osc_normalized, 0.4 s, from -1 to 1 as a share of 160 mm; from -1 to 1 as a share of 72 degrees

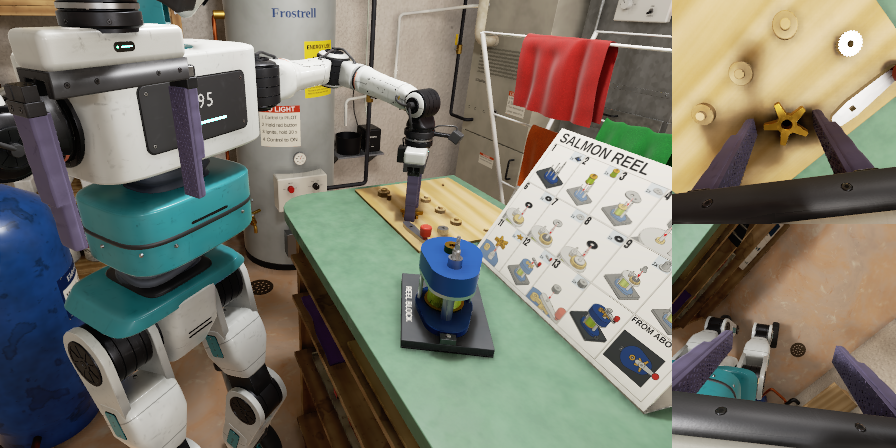R 297 -226 290, 0 0 -100, 0 -100 0, 128. L 323 473 22, 0 0 -100, 27 -96 0, 72. Base. Camera 670 -462 476, -46 76 -45, 85 52 1

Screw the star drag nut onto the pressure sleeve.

[0.000, 0.000, 0.000, 0.000, 0.000, 0.000, -1.00, -0.001, 0.000, 0.010, 0.000, 0.000, 0.000, 0.40, 0.000, 0.000, 0.000]
